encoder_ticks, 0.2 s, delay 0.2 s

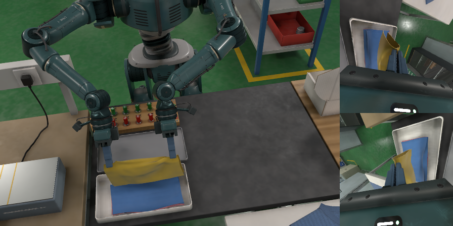R joints 96 41 -114 89 -115 50 -28, 621 -233 191, 55 0 -83, -83 1 -55, 2. L joints 92 2 -109 68 -116 62 -13, 623 -26 193, 57 1 -82, 82 -1 57, 3. Torso joints 490. Base. Camera 1319 -56 1097, -70 4 -72, 13 99 -7
3144,2519,750,3058,735,2612,1727,2,3091,2076,808,2819,725,2749,1903,3,490,0,0,2048

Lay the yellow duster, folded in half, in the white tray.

3144,2518,750,3058,733,2613,1729,0,3091,2077,807,2820,724,2748,1904,0,490,2,-11,2048
